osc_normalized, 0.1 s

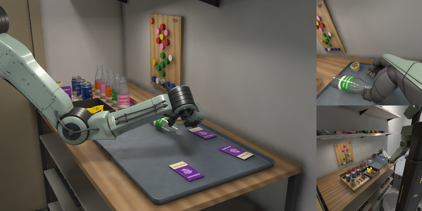R 652 225 72, -44 55 -71, 78 62 0, 45, tips 19 24 148, 30 89 149, 8 89 150, -13 48 80. Base. Camera 684 -979 523, -9 95 -31, 100 9 0

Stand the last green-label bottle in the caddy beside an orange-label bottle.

[0.002, 0.001, -0.038, 0.000, 0.000, 0.000, 0.26, -0.001, 0.019, 0.000, 0.000, -0.013, 0.000, 0.000, -0.016, 0.000, 0.000, 0.000, 0.000, 0.000, 0.000, 0.000]
